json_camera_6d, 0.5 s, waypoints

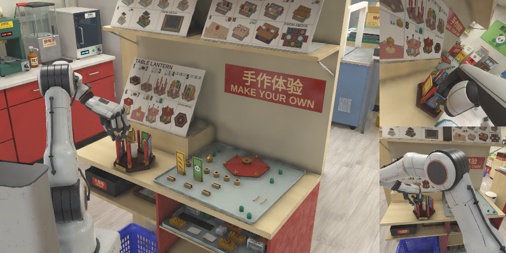R -305 40 1706, 16 92 37, 97 -8 -21, 12, tips 21 50 177, 34 83 178, 9 83 178, -14 58 90, -30 55 82. Base. Camera 831, 0 -92 -39
{"arm": {"position": [-0.305, 0.040, 1.706], "rotation": [0.158, -0.392, 0.906, 0.975, -0.084, -0.206], "gripper": 0.012, "thumb": [0.021, 0.050, 0.177], "index": [0.034, 0.083, 0.178], "middle": [0.009, 0.083, 0.178], "ring": [-0.014, 0.058, 0.090], "little": [-0.030, 0.055, 0.082]}, "base": [0.000, 0.000, 0.000]}

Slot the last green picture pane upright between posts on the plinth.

{"arm": {"position": [-0.305, 0.032, 1.702], "rotation": [0.158, -0.391, 0.907, 0.975, -0.084, -0.206], "gripper": 0.012, "thumb": [0.021, 0.050, 0.177], "index": [0.034, 0.084, 0.178], "middle": [0.009, 0.083, 0.178], "ring": [-0.014, 0.057, 0.093], "little": [-0.030, 0.055, 0.084]}, "base": [0.000, 0.000, 0.000]}
